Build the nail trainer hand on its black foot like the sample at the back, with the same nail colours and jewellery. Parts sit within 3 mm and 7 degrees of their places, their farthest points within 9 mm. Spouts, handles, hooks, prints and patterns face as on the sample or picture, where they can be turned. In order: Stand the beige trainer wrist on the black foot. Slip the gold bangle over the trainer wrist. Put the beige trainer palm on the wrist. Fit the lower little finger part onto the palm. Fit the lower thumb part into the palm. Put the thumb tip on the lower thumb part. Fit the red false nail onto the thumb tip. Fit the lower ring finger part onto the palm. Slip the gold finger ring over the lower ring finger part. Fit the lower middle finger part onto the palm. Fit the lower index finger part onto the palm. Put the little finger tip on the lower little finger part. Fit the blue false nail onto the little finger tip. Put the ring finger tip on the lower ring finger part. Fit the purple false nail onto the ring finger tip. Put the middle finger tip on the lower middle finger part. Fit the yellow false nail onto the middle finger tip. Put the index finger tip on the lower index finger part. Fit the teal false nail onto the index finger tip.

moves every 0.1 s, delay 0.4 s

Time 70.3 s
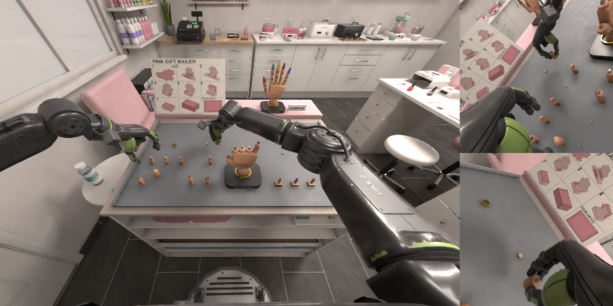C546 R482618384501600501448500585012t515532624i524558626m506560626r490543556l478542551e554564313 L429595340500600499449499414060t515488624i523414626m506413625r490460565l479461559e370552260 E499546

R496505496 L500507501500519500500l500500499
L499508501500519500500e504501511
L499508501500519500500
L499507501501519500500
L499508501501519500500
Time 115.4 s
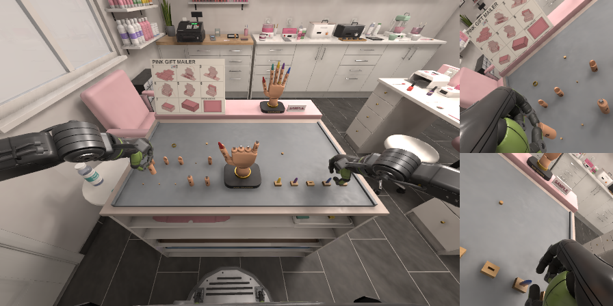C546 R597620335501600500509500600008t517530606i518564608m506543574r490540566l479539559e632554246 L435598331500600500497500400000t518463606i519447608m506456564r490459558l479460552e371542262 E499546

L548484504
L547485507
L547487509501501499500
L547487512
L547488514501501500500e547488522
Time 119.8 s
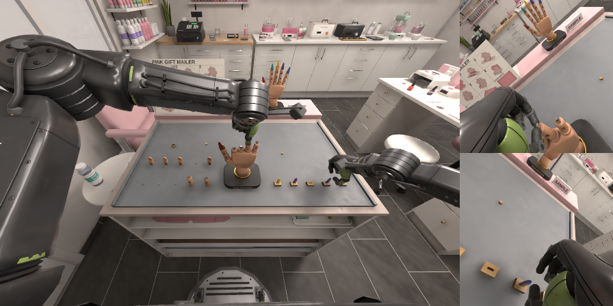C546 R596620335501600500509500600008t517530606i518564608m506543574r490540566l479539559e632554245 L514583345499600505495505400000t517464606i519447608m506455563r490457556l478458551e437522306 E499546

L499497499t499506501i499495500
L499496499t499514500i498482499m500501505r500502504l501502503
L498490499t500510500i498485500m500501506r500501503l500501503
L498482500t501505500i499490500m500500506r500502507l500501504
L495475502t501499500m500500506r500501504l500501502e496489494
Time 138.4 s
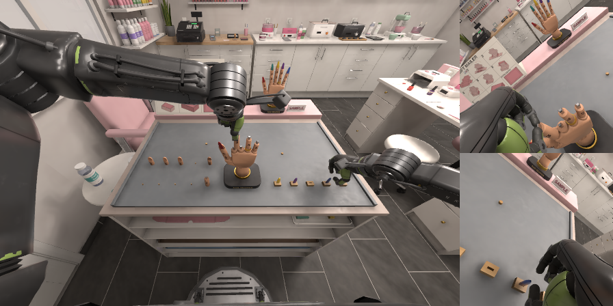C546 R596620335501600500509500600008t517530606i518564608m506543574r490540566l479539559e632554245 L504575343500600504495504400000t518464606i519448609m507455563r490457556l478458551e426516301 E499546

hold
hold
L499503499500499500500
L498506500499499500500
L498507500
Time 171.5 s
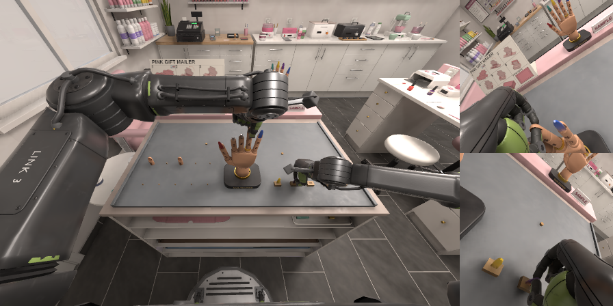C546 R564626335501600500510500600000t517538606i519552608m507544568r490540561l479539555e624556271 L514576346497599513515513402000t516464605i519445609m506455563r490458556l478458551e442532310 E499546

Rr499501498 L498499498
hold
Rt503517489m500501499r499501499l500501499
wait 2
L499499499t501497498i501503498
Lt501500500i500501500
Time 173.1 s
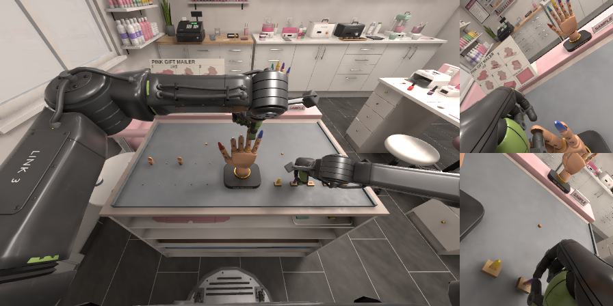C546 R564623335501600500510500600000t517538606i519552608m507545563r490542556l478542551e624555270 L514576346497599513515513402012t517473607i518435608m506456566r490459558l478459552e442532310 E499546

R468460490502499500500e488482518 L458518509502502500500r500500502l500500502
R466462491502499500500 L454525510m500500501r500500502
R466463493t503517490i505482485r500501500 L454525509501502500500r500500502
R467465498502500500500 L455525508501502500500
R466466503503500500500 L455525509501502500500
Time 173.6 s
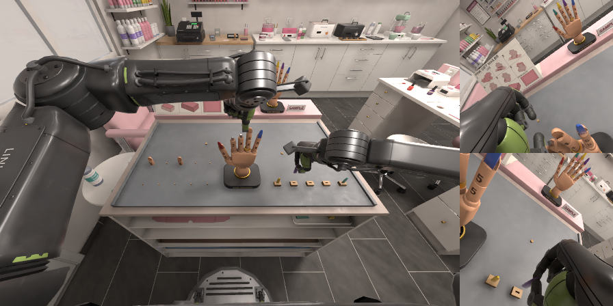C546 R556600333501600502509498600000t517538606i519552608m507545563r490542556l478542551e622546273 L506571348497599514513514402011t517472607i517434608m506457573r490460563l479461559e433529308 E499546

R465467509502499500500 L455525509501502500500e459515483
R464470514502499500500 L455525509502502500500
R465472517502499500500 L455525509502502500500
R466474519502499500500 L455525509501502500500
R471477518502499500500 L456524509501502500500
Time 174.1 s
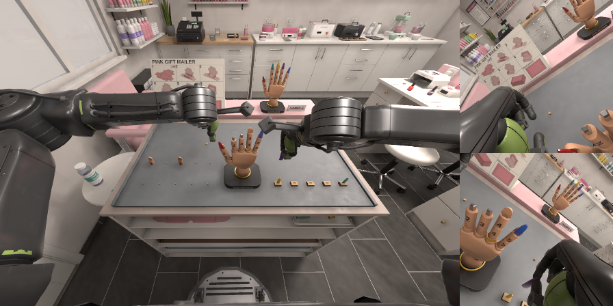C546 R538581331501600507508493599000t517538606i519552608m507545563r490543556l478542551e611534286 L482585354497599516509516402011t518472607i517434608m506457574r490460566l478461560e410539304 E499546

R477482514502500500500 L457525509502502500500e473513476
R487492508502500500500e485493506 L463528507e480512480
R495501503e493498503 L472531505501501500500e487514486
R500503501e499501501 L484532503
L493530501
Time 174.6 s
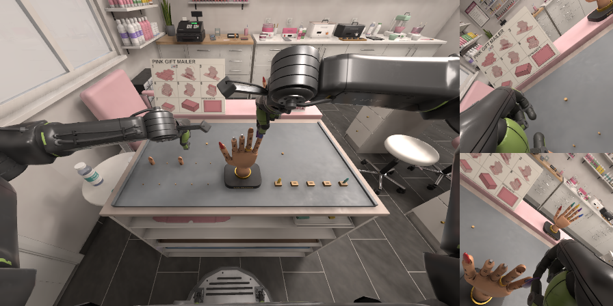C546 R520566341501600510506490599000t517538606i519552608m507545563r490543556l478542551e594525297 L458599359499598518505518402011t518472607i517434608m506457574r490460566l478461560e391549292 E499546

R502499499 L498523500
L501515499
L501507499
hold
hold
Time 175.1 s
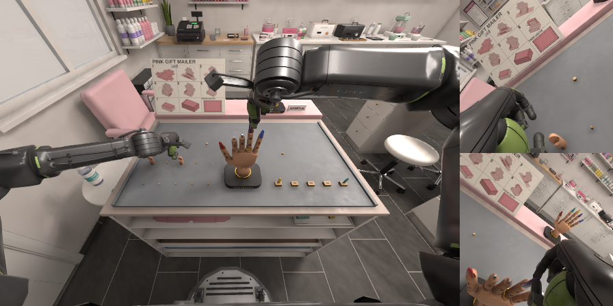C546 R516565343502599511506489599000t517538606i519552608m507545563r490543556l478542551e590523299 L444617363499598519504519402011t518472607i517434608m506457574r490460566l478461560e384556285 E499546

hold
hold
L502498499
R502500499
L502498500
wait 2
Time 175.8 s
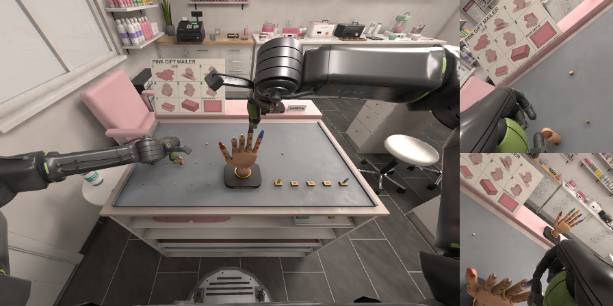C546 R516565343501599511506489599000t517538606i519552608m507545563r490543556l478542551e590523299 L444621363499598519504519402011t518472607i517434608m506457574r490460566l478461560e384559285 E499546

hold
R501500501500498500500
R502501502501496500500t503516491i505482484
R502501501501497500500
hold
hold
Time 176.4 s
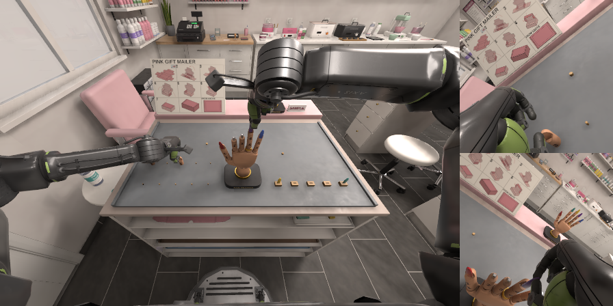C546 R516565343501599511506489599000t517538606i519552608m507545563r490543556l478542551e590524299 L444621363499598519504519402011t518472607i517434608m506457574r490460566l478461560e385558286 E499546

hold
hold
hold
R500498499
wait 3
R501501499 L501506499t500495500i501505500
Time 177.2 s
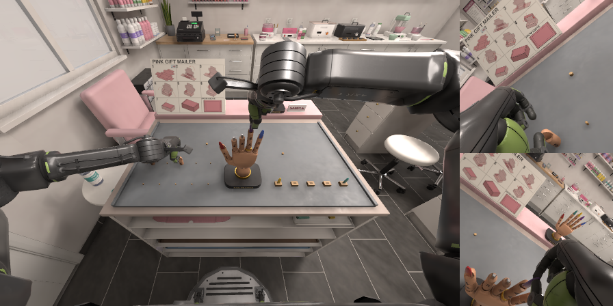C546 R516566344501599512503488599000t517538606i519552608m507545563r490543556l478542551e591525299 L444621363499598519504520402011t518472607i517434608m506457574r490460566l478461560e385558286 E499546

R502502499 L501514500501501500500
R502503499 L501515500i501505500
R501503499 L501511500i500505500
R500504499 L501506499t500499500i500505500
R500505499 Lt500502500i500505500
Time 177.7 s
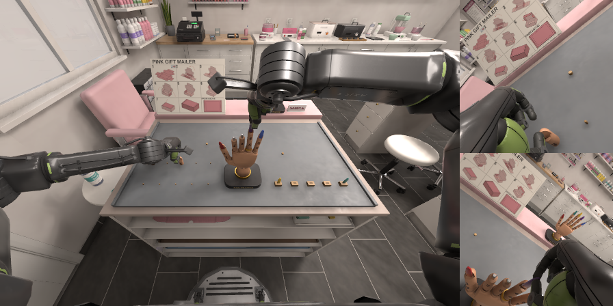C546 R516566344501599512503488599000t517538606i519552608m507545563r490543556l478542551e591524299 L444623363499598520504520402008t518470607i518437608m506457574r490460566l478461560e385559286 E499546

R500506498499499500500 Lt500504500i501505500
R501508498499500500500 L500500499t500501500i500501499
R502511499500503501500 Lt500496499i500503498m500500498r500500499l500500499
R502512499500505501500 Lt501493498i501504497m500500497r500500497l501500497
R501509499499504501500 Lt501493498i501505497m500500497
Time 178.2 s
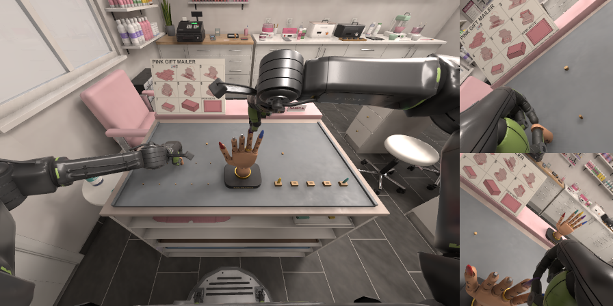C546 R516568345501599512503488599000t517538606i519552608m507545563r490543556l478542551e591526299 L445628363499598520503520402002t517467606i518444608m506457574r490460566l478461560e386562286 E499546

R501505499 Lt501493497i501507496m500500497r500500497l501499497
R501502499 Lm500500497r500500497l501499497
R501500499 Lm500500497
R501499499 Lm500500497r500500497l500500498
Lm500500497r500499497l500500498
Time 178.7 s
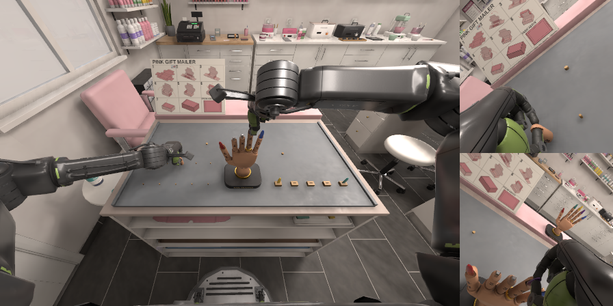C546 R516572345500599512508488599000t517537606i519551607m507545563r490543556l478542551e591527300 L444628363499598520503520402000t518466606i519445607m507457571r490460563l479461557e386562286 E499546

hold
Lm500500497r500499498l500499498
hold
hold
Lm500499498r499499499l500499499
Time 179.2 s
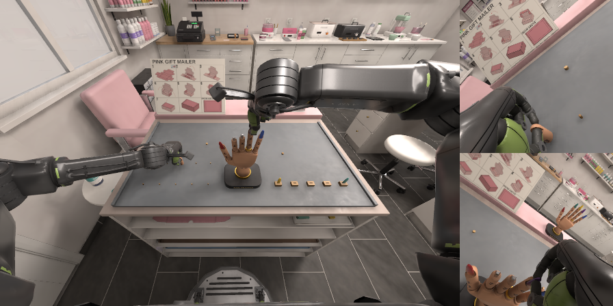C546 R516571345500599511508489599000t517537607i519551607m507545563r490543556l478542551e591527300 L444628363499598520503520402000t517465606i519445608m507456567r490460559l479460553e386562286 E499546

R502500499t503518489i504483486
hold
R501500499 Lr500499499
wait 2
R501499499t502510495i502491494
Rt500500501i500499500
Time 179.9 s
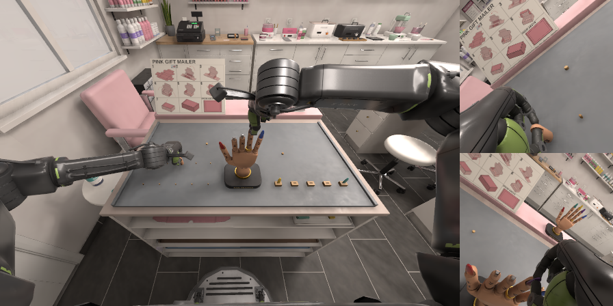C546 R517571345500599511508489599000t517537607i520551607m507545563r490543556l478542551e591527300 L444628363499598520503520402000t517465606i519445608m507455563r490458557l478458551e386562286 E499546

R501498499t500498500i500502500
Rt500495501i500504500 L501498499
R501498499t500490501i499512500m500499503r500499502l500499501 L501492499
R500496499i498511500m500499507r500498504l501497503 L502483499e500490501
R500489499t501498499m499498507r500499503l501498505 L506472498e500484502
R502484498i499502501m499499507r500499506 L513464496500499500500
R510486496499500500500 L525463492499499500500
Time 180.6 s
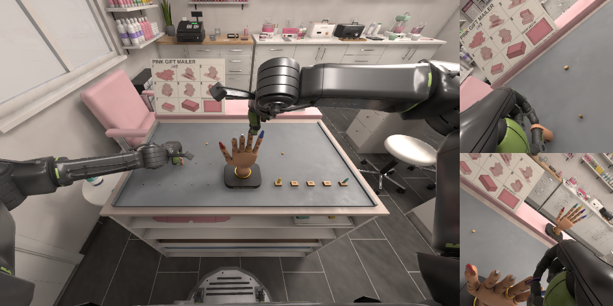C546 R517571345500599511508489599000t517535607i519553607m507545563r490543556l478542551e591527300 L444628363499598520503520402000t517465606i519445608m507455563r490458556l478458551e386562286 E499546

R519492494498500500500r500499505l500501503 L534464490499499500500
R531508491497500500500m500501502r500500502l500500504 L538465490499499500500
R539522489497500500500r500500502l500500502 L539465490499499500500e523481520
R543530487496500500500l500500501 L539465489499499500500e526479520
R541531486496501500500m500500501l500500501 L539466488499499499500e528482519
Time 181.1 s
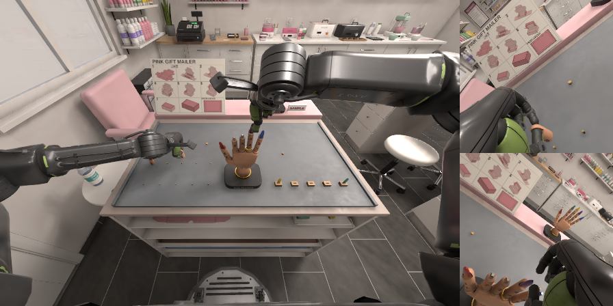C546 R518566344500599510508490599008t518530607i518564608m506543572r490541563l479539556e592525298 L451613361499598520504520402000t517465606i519445607m507455563r490458556l478458551e387555288 E499546

R535533488496501500500 L538466489499499499500e530482518
R529536490497500500500 L537466489499499500500e533480517
R521540493498500500500 L536467489499499500500e532479514
R513544495498500499500 L537466489499499499500
R506547497 L537466490499499499500
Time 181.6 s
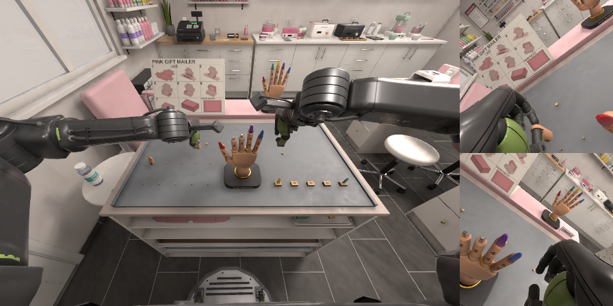C546 R538578338500600504508496600009t518530606i518564608m506544574r490540566l478539559e609534288 L471595356500598518506518402000t517465606i519445607m507455563r490458556l478458551e399546298 E499546

R501548498 L536466490499499499500
R499543498 L535467489
R498535498e497513505 L533471489499499500500
R498525499 L524485492
R499515499 L514500495
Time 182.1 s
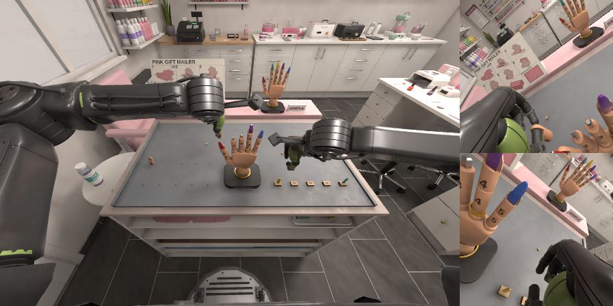C546 R548602335501600499509501600008t518530606i518564608m506543574r490540566l478539560e617546282 L492576350500599516508516402000t517465606i519445607m507455563r490458556l478458551e417535306 E499546

R499507499 L505509497500500499500e506502502
L500511499
L499506499
hold
L500499498
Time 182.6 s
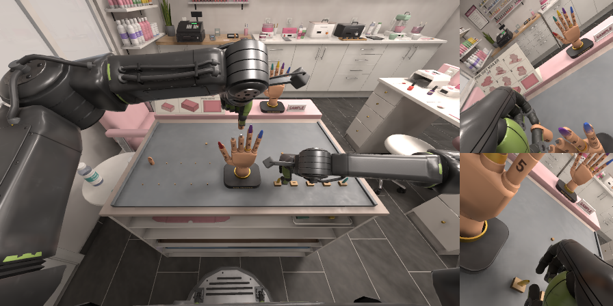C546 R548619335501600499509501600008t518530606i518564608m506543574r490540566l478539560e616553284 L507566346499599515509515402000t517465606i519445607m507455563r490458556l478458551e432528308 E499546

L499499499
hold
hold
R498498500 L497499499
R497498500 L496499499
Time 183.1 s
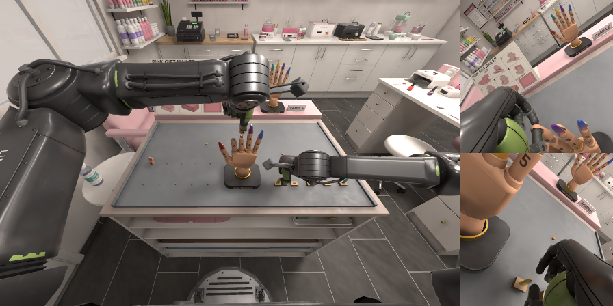C546 R548620335501600499509501600008t518530606i518564608m506543574r490540566l478539560e616554284 L508569346500599515510515402000t517465606i519445607m507455563r490458556l478458551e433529308 E499546

hold
hold
R499500499t500501500i500498500 L499500499500499500500
R499505499500501500500t500505500i501494500 L500503499498497501500
R499511499501501500500 L500505499496496501500
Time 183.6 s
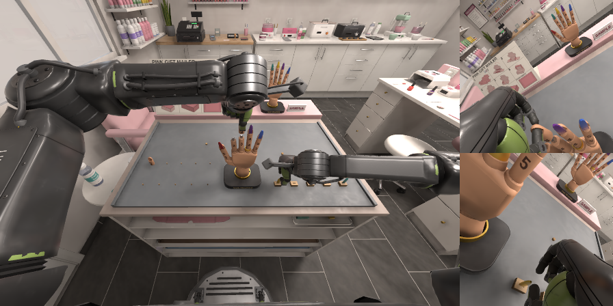C546 R548620335501600499509500600008t518530606i518564608m506543574r490540566l478539560e616554284 L507569346500599515510515402000t517465606i519445607m507455563r490458556l478458551e432529308 E499546

R499512499i501494500 L500506499
R499510498t500502500i501494500 L499507499498499500500
R498505498i501494500 L499508499
R499501499t500497500i500497499 L499508499500500500500
Rt500503498i500495497m500500499r500500499l501500499 L499509498501501500500i501506497r500499500
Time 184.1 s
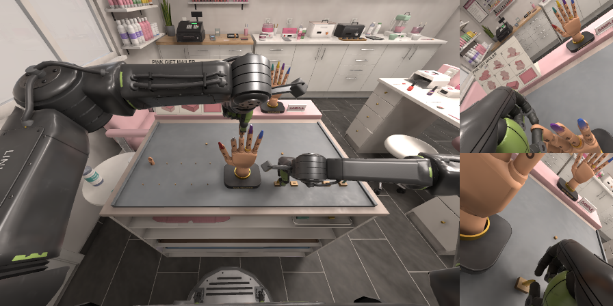C546 R548624335501600500509500600002t518534606i518559608m506543574r490540566l478539560e615555285 L507571346499599511513511402000t517465606i519445607m507455563r490458556l478458551e434530309 E499546

Rt500503500i500498499m500501500r500500501l501500500 L499511499
Rm500500501r500500501 L499512500
Rt500502499i501496498m500500501r500499500 L499512499
Rt501509494i502489493m500500497r500500497l500500498 L499512499
Rt502516489i504484487m500500497
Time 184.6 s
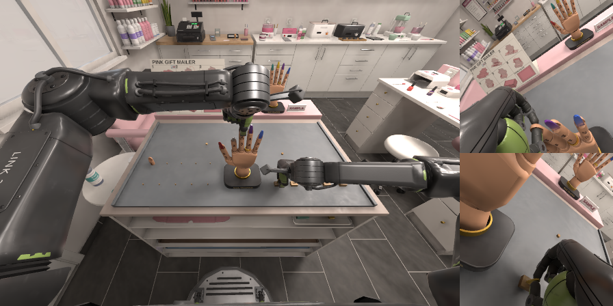C546 R548626335501600500509500600000t518536606i519552607m506543574r490540566l479539559e615557285 L508575346499599511513511402000t517465605i519444608m507455563r490457556l478458551e434532310 E499546

Rt502516489i503483487m500500497r500500497l501500497 L499505500
Rt503517490i504482487m500500497r500500497l501500497 L498499500
Rm500500497r500500497 L498498499
Rm500500497r500500497l500500498
Ri504482486m500500497r500500497l500500498
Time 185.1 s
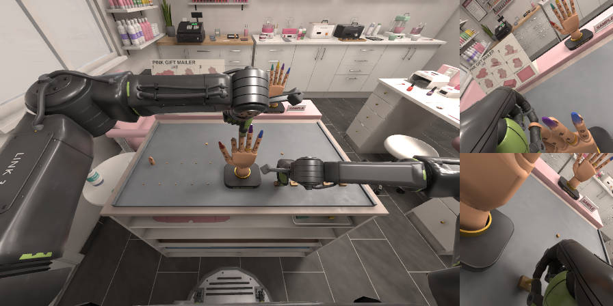C546 R548626336501600501510499600000t518538605i519552608m506544572r490540564l479539558e615557286 L508576347499599511513511402000t517463603i518443608m507455563r490457556l478458551e434533310 E499546

hold
Rm500500497r500501497l500501498 Lt501496498i501506497
L499499499t500499499i500502499
Rm500500497l500501498 Lt500501500i500499500
L499498499t500504502i500497500
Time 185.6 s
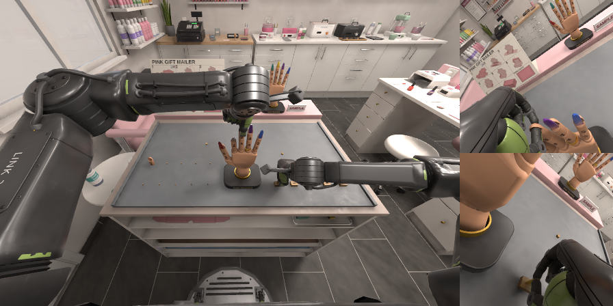C546 R548626335501600501509499600000t518538606i519552608m506544567r490540559l479540554e615557285 L508575346499599511513511401000t517464605i519444608m507455563r490457556l478458551e434533309 E499546

Rm500501498r499501499l500501499 L499497499t500506502i499495500
Lt500508501i499490499m500501505r500502503l500501501
L499496499t500509501i499493499m500502507r500503504l501502505
Ri504482485r500502499 L498490499t501508501i500496500m500502508r500502506l500501504e500493498
R499498498 L497483499t501500500m500500506l500501503e498489496
R499492498 L489483500t501497500m499499504l500500502
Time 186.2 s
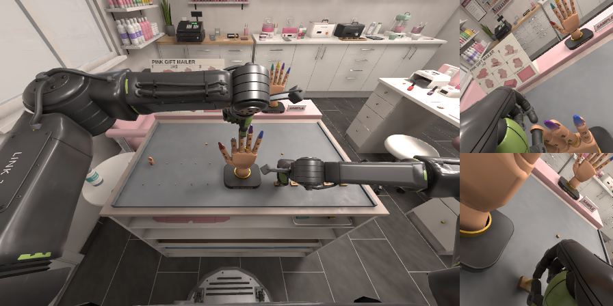C546 R548626335501600501510499600000t518538606i519552608m506544563r490541557l478541551e615557285 L508575346499599511513511401006t517469606i518440608m507455563r490457556l478458551e434532309 E499546

R499482498 L478489502501501500500t500496500m499499503r500500502
R498469498 L465503504t500498500r500500502l500500502
R498458499 L455518506501501500500m500500501r500500502
R497452500 L452525507501501500500r500500502l500500502
R496450499e500476497 L452526507501501500500r500500502e456517487
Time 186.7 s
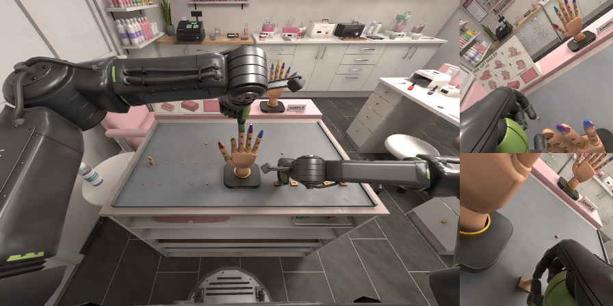C546 R547623335501600500510500600000t518538606i519552608m506545563r490543556l478542551e615556284 L504568347499599511513511401013t518473607i518434608m506457573r490459562l478460556e432528308 E499546

R493451497e497475500 L453526507502501500500l501500501e456516483
R487452494501500500500e492477505 L453525507502501500500e460518481
R480456491502500499500e487478511 L453526506501501501500l501501501e461519478
R474459489502500499500e481476515 L452526507501501501500e463518475
R468463490502499499500e475475518 L451525507501501500500e465518474
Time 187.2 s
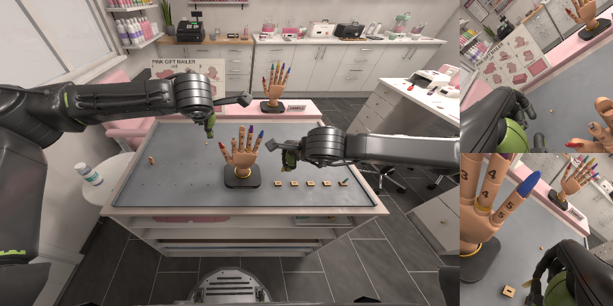C546 R547600335501600500510499600000t518538606i519552608m506545563r490543556l478542551e616546282 L481580351499599513511513401012t518472607i518434608m506457574r490460566l478460559e411536303 E499546

R465466493502499499500e470475520 L452525507502501500500e469517472
R465469501503500499500e467477520 L453525507502501500500e473514472
R465472509503500499500e465480519 L453525507501501500500
R465476518503499500500e465485518 L454525507502501500500
R466479523503499500500e465488516 L454525507502501501500
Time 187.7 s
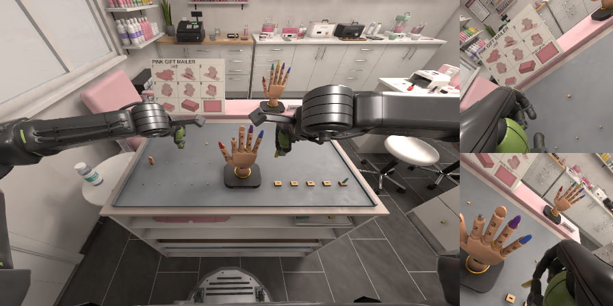C546 R533577330502600504509496600000t518538606i519552608m506545563r490543556l478542551e608533289 L454594355499599516509516402012t518472607i518434608m506457574r490460566l479461560e389546290 E499546

R471483523e468490513 L454525507501501501500
R477487519502500499500 L455524507501501500500
R487495511 L462520506502501500500
R496502504502499500500 L470517504
R501503500 L483513502
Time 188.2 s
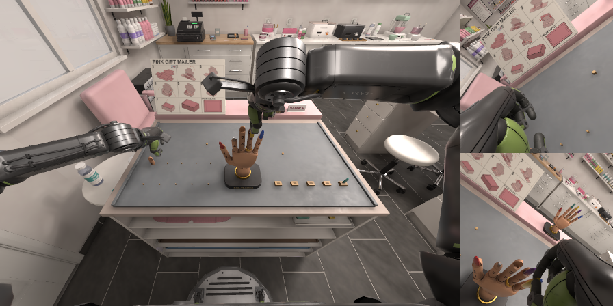C546 R514564339503600509508491599000t518538606i519552608m506545563r490543556l478542551e590522299 L429609360499598518506518402012t518472607i518434608m506457574r490460566l479461560e377553275 E499546

R502501499501500501500 L494511500
L499505499
L500501499
hold
hold
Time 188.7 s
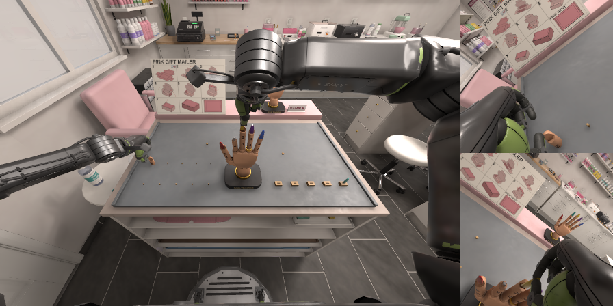C546 R509563344504599511507488599000t518538606i519552608m506545563r490543556l478542551e582521302 L412620363499598520505520402012t518472607i518434608m506457574r490460566l479461560e373557267 E499546

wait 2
R502499499 L503498499
R503499498 L504497499
R503499498
L502498499
R502499499
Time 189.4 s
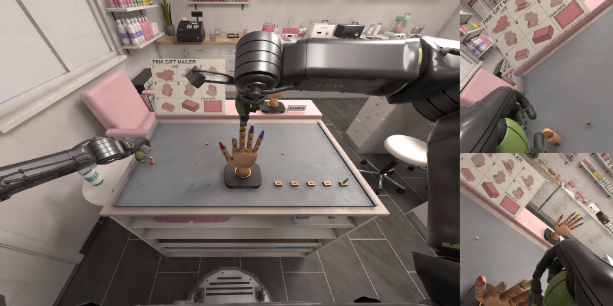C546 R509563344504599512507488599000t518538606i519552608m506545563r490543556l478542551e582521302 L412621363499598520505520402012t518472607i518434608m506457574r490460566l479461560e373558267 E499546

hold
Rt503516491i505481484
R501501501499498499500
R500502502498496497500
R500502501499497497500
R501500500
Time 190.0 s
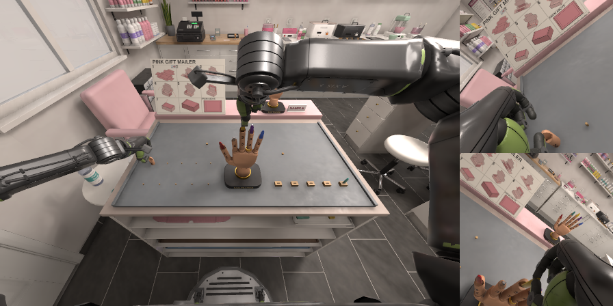C546 R510563343504599512507488599000t518538606i519552608m506545563r490543556l478542551e583521301 L413621363499598520505520402012t518472607i518434608m506457574r490460566l479461560e373558267 E499546

R501499499500499500500
hold
L501499499t500496500i500504500
R501500499 L501502500501501500500t500495500i500505500
L501507500i500505500
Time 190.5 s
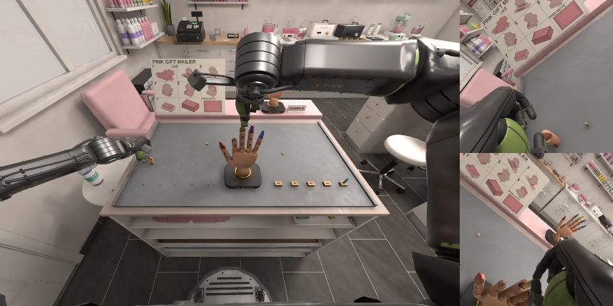C546 R510564344507599510503490599000t517538606i519551608m506545563r490543556l478542551e582522302 L413621363499598520505520402012t518472607i518434608m506457574r490460566l479461560e373558267 E499546

R501502499 L500510500500501501500i501505500
R501503499 L500512500500501501500i501505500
R501504499 L501511500t500499500i501506500
R502505499 L501507499t500498500i500506500
R502506499 L501503499t500497500i500505500
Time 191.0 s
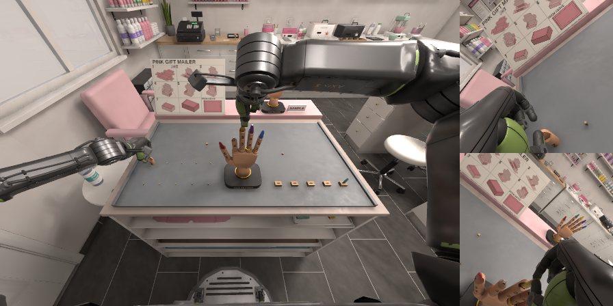C546 R510564344507599510502490599000t517538606i519551608m506545563r490543556l478542551e583522302 L413623363500598520504520402005t518468607i518438608m506457574r490460566l479461560e373558268 E499546

R501507499 Lt500496500i500501500
R501509499499501501500 Lt500499499i500503498l500500499
R502512499499503501500 Lt501497497i501506496m500500498r500500497l500500498
R502510499 Lt501495496i502508495m500500497l501500497
Lm500500497r500500497
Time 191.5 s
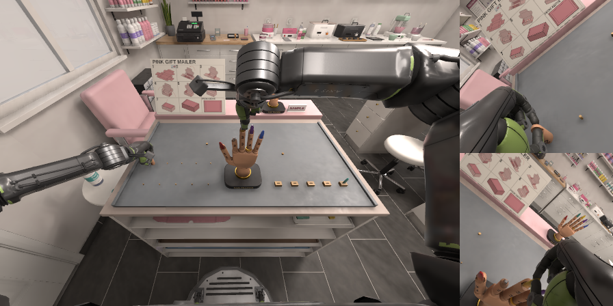C546 R510567345507599510502490599000t517538606i519551608m506545563r490543556l478542551e583523302 L412628364499598521503521402000t517466607i519445609m506457574r490460566l479461560e374560269 E499546

R502503499 Lt501493497m500500497r500500497l501499497
R502499499t503518489i504483486 Li501508496m500500497r500500497
Lm500500497r500500497l500500498
Lm500500497r500500497l500500498
hold
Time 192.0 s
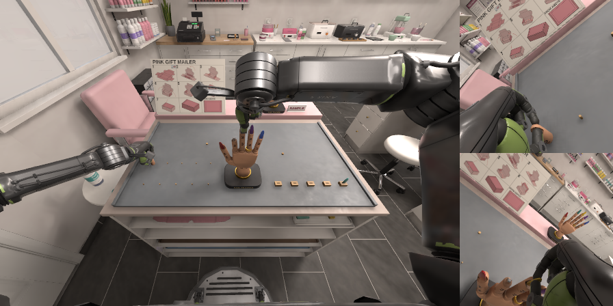C546 R510570345506599510505490599000t518536607i519551607m506545563r490543556l478542551e583525303 L412628364499598520503520402000t518465606i520445608m506457571r490460563l479461557e374561269 E499546

Lm500500497r500499497l500499498
R501499499t502516491i503485489
R501498499t501507497i501493496 L501494499
Rt500499500i500501500 L501485499m500499498r499499499l500499499
R501498499t500497500i499503500 L504472499t500495497i500505497
R501497498t500494501i498505500 L508462497t501497498i500504498m500499499r499499499e498486498
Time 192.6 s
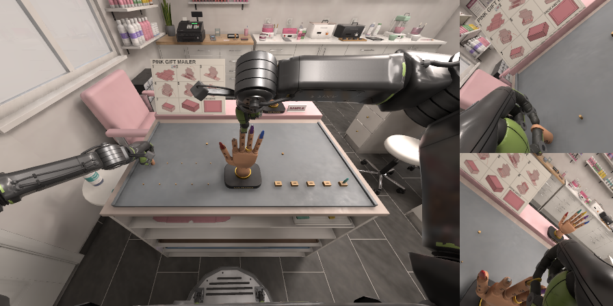C546 R510570345506599509505490599000t518537607i520551607m506545563r490543556l478542551e583524303 L412628364499598520503520402000t518465606i520445608m506457566r490459558l479460553e374560269 E499546

Rt500491499i498513500m500499504r500499504l500499501 L517460495500500499500m500500501r500499500e500484502
R502497499t500494501i498511500m500498507l501498505 L527465494r500499501l500500501
R501492499t500499499i499507500m500498508r500498507l500499504 L537470493499500499500t500497498m500500502
R501485499t500502500m500500506l500499503 L544474491499499498500
R508484499m500501505r500500503l500500502 L547477490499499498500r500500501
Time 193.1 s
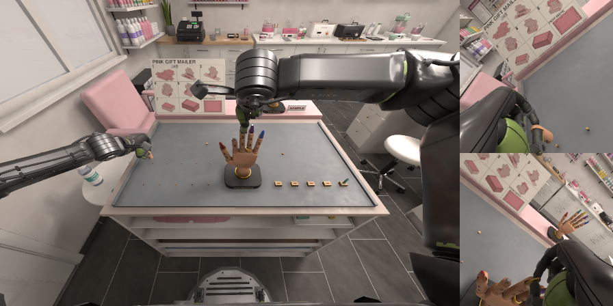C546 R510569344506599509505490599002t518533607i519554607m506545563r490543556l478542551e583524303 L415615363499598521503521402000t518466606i519446608m506456563r490458557l478459552e373557267 E499546

R517488498r500500502 L548478490499499499500t501496498
R531501496499500500500r500500502l501500502 L549476490499499499500i501505497r500500499e518489527
R542516495499501501500 L548476490499499499500t501495498m500500499l501500499e522485528
R547524495499501501500r500500502l500500502 L547477490499499499500m500499498e525486528
R548526494498500501500r500499501l500500502 L548478489499500498500t500497498i500504498e527487527
